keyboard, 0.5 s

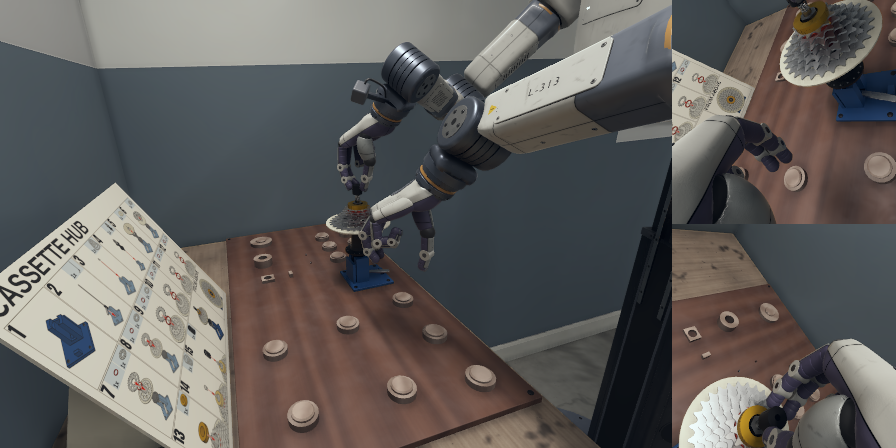R 35 163 680, -1 100 1, -70 -1 71, 12, tips 14 32 125, 24 60 126, 6 58 125, -10 41 59, -21 40 54. L 90 247 508, 0 100 0, 85 0 -53, 61, tips 15 -8 124, 24 -85 125, 6 -85 125, -10 -40 66, -21 -39 60. Base. Camera 1210, -2 34 94, 100 5 0

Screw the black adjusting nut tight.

R> q1 z8 thumb -2 -11 1 index 1 9 1 middle 0 7 0
